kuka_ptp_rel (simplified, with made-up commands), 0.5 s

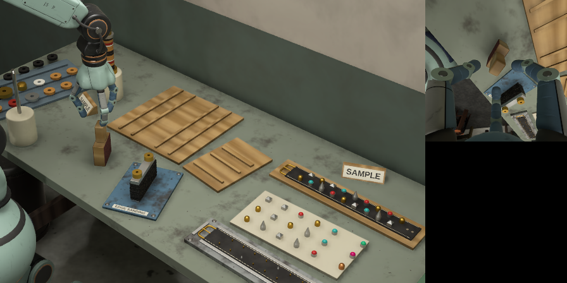R joints 21 -15 131 5 54 34, 255 -97 141, -1 0 -100, 53 -85 -1, 58, tips 0 -37 147, 32 18 147, -32 19 147. Torso joints 147. Base. Camera -756 -1235 1133, 65 49 -58, 62 -78 2

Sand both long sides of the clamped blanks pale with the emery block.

PTP_REL {A1 -0.26, A2 1.67, A3 2.10, A4 0.15, A5 -3.78, A6 0.81}
GRIP(58.5)
